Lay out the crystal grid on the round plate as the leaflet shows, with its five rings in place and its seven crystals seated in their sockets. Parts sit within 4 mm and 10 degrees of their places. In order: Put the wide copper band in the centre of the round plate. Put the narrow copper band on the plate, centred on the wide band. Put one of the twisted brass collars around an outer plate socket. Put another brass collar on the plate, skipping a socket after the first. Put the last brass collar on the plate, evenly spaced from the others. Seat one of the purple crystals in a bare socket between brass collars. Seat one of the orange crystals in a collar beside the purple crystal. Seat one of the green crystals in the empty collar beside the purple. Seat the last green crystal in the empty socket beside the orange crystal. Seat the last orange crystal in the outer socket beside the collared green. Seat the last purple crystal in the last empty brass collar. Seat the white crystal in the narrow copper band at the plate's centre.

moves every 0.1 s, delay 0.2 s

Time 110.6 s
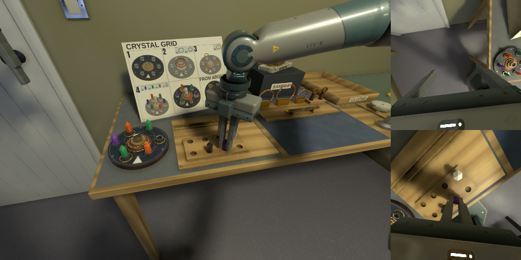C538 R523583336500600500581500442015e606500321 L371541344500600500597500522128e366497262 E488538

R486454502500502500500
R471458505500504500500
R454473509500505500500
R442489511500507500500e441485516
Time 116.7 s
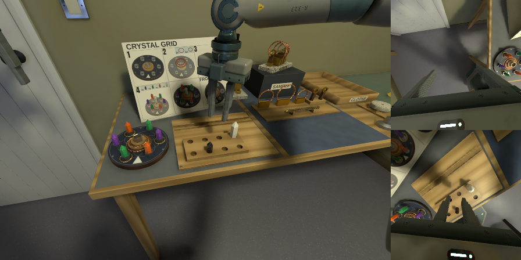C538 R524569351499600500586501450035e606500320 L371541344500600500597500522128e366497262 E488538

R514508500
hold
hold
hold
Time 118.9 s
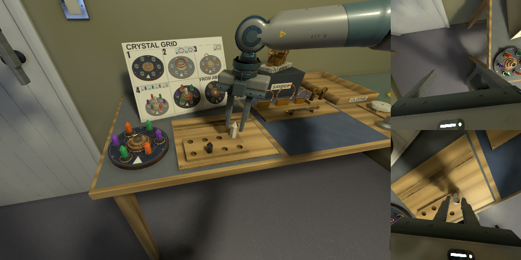C538 R533582352499600500590500457035e612507322 L371541344500600500598500522128e366497262 E488538

hold
hold
hold
R500500499500500500465
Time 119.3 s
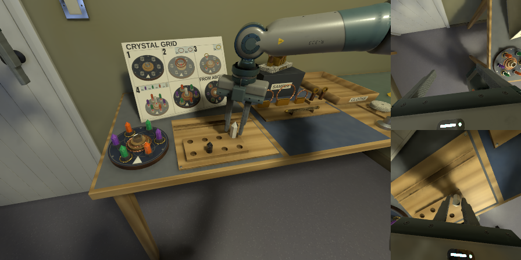C538 R533584352500600500590500457035e612507322 L371541344500600500597500522128e366497262 E488538

hold
hold
hold
hold
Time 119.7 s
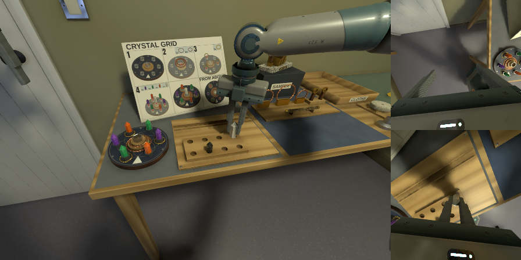C538 R532584352500600500590500457020e612507322 L371541344500600500598500522128e366497262 E488538

hold
R501491499
R500481499
R500464499
R497452499
R484448497500502500500e481475495
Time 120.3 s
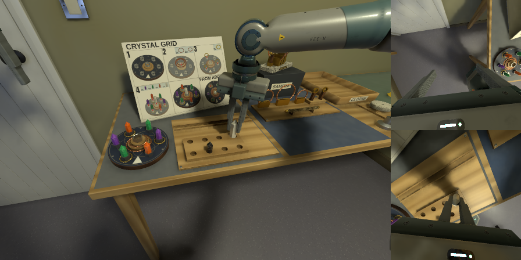C538 R532579352500600500590500457020e612506321 L371541344500600500598500522128e366497262 E488538

R469452495500505500500e467470500
R451464494500508499500e452470506
R438477492501509500500e443473511
R430490491501510500500e436479514
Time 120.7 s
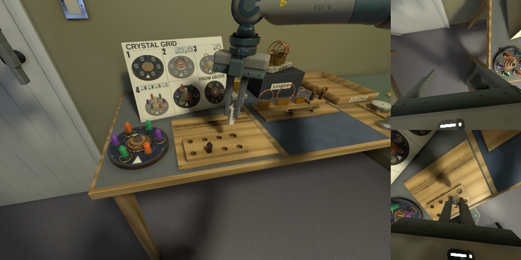C538 R525564351500600500588500453020e604497320 L371541344500600500598500522128e366497262 E488538

R427498491500510501500e434483514
R427502491500510501500e431488513
R426503491500510501500e430491511
R426504491501510501500e429494508
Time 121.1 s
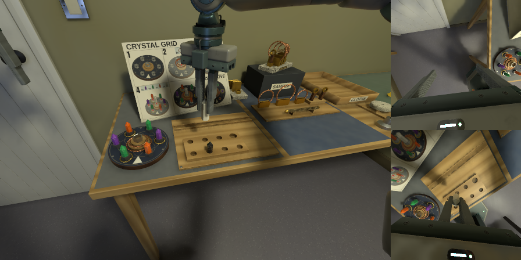C538 R499562348500600500582500442020e583490324 L371541344500600500598500522128e366497262 E488538

R426504490501510501500e428496506
R427505490500509501500e428500503
R428507491500509501500e428503502
R432512491500509501500e432507500
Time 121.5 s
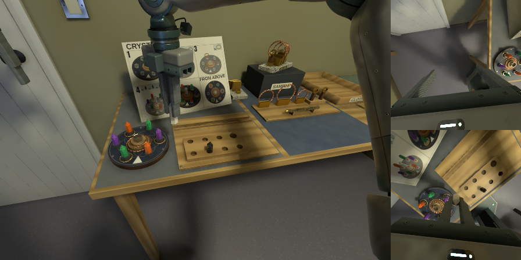C538 R478563345500600500576500435020e560488325 L371541344500600500598500522128e366497262 E488538

R439516492501510501500
R456519494
R474519496501505501500
R489513498500502501500
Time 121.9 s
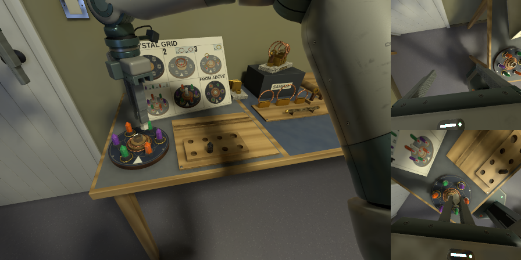C538 R458568342501600500569500427020e541490325 L371541344500600500597500522128e366497262 E488538

R497508499
hold
hold
hold
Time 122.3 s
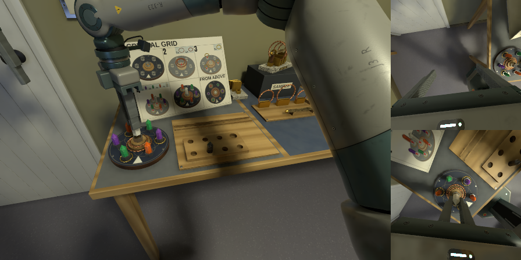C538 R455572342500600500567500426020e538492325 L371541344500600500598500522128e366497262 E488538

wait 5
R502498499
hold
hold
hold
hold
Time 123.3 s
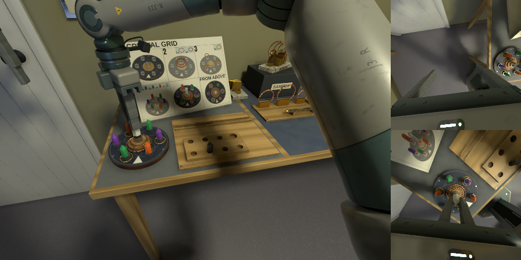C538 R455572342500600500567500426020e538492325 L371541344500600500598500522128e366497262 E488538

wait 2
R501502499
R500506499
R500510499
R501512499
R501511499
R501509499
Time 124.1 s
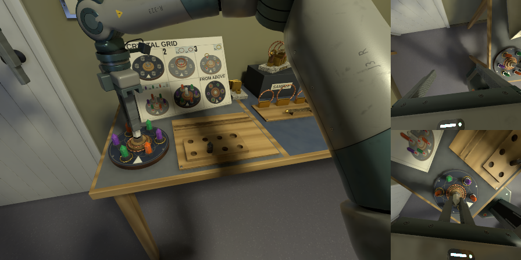C538 R454574342500600500567500426020e537493326 L371541344500600500598500522128e366497262 E488538

R501506499
R501504499
hold
hold
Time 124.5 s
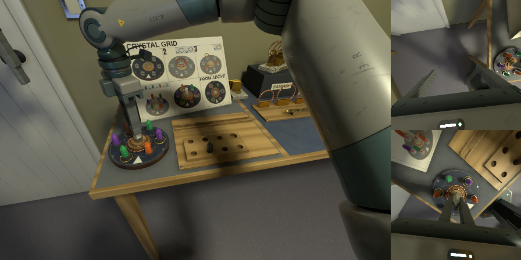C538 R454577342500600500567500426020e537494327 L371541344500600500598500522128e366497262 E488538

hold
R501500499500500500512
hold
hold
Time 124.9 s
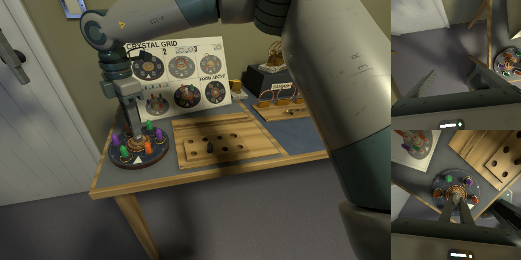C538 R454578342500600500567500426032e537494327 L371541344500600500598500522128e366497262 E488538

hold
R502497499
R502490499
R501480499
R501464499e499488491
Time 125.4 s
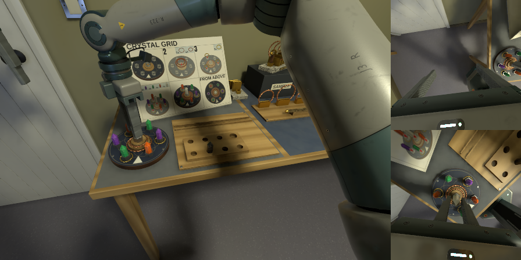C538 R455577342500600500567500426032e537494327 L371541344500600500597500522128e366497262 E488538

R503451499e501483487
R513443499e510479486
R526443500500500500540e522479488
R544450501500500500540e538480491
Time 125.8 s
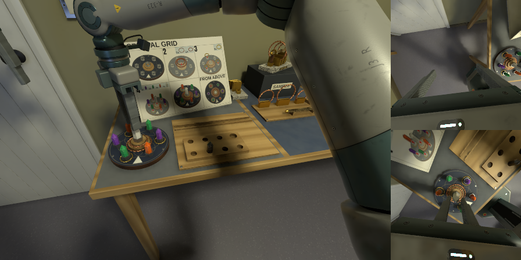C538 R455567342500600500567500426032e539489323 L371541344500600500598500522128e366497262 E488538

R557459502500500500540e550484493
R565468502500500500540e558488494
R569474501500500500540e561491494
R570478501500500499518e561494493
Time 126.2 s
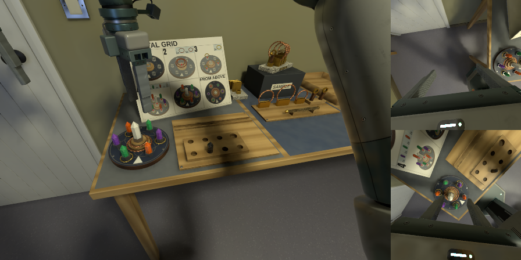C538 R468551343499600500567501426096e554482320 L371541344500600500598500522128e366497262 E488538

R567480501e558497492
R556484501e547500493
R541488500e533501495
R524493500e518502497
